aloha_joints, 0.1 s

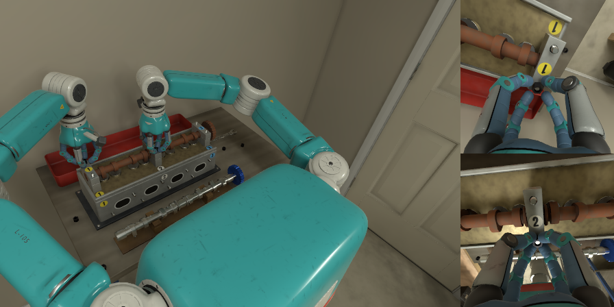R joints 103 31 -65 82 100 -101 -144, 469 -35 166, 1 -1 -100, -78 -62 0, 10, tips 0 -11 124, 11 0 123, 0 12 123, -10 0 123. L joints 102 44 -72 78 -78 99 -150, 531 151 166, 1 1 -100, -90 43 0, 20, tips 0 17 124, 17 0 123, 0 -17 123, -17 0 123. Torso joints 335. Base. Camera -132 300 732, 52 -57 -64, -66 -74 12
[1.775, 0.776, -1.254, 1.356, -1.361, 1.721, -2.612, 0.16, 0.000, 0.017, 0.124, 0.017, 0.000, 0.123, 0.000, -0.017, 0.123, -0.017, 0.000, 0.123, 1.792, 0.538, -1.143, 1.428, 1.742, -1.763, -2.520, 0.08, 0.000, -0.011, 0.124, 0.011, 0.000, 0.123, 0.000, 0.012, 0.123, -0.010, 0.000, 0.123, 0.335, 0.000, 0.000, 0.000]

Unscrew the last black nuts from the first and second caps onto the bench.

[1.774, 0.776, -1.255, 1.355, -1.360, 1.720, -2.604, 0.11, 0.000, 0.011, 0.123, 0.012, 0.000, 0.123, 0.000, -0.012, 0.123, -0.013, 0.000, 0.123, 1.791, 0.541, -1.142, 1.428, 1.743, -1.764, -2.513, 0.00, 0.000, -0.005, 0.121, 0.004, -0.001, 0.119, 0.000, 0.004, 0.119, -0.003, -0.001, 0.119, 0.335, 0.000, 0.000, 0.000]
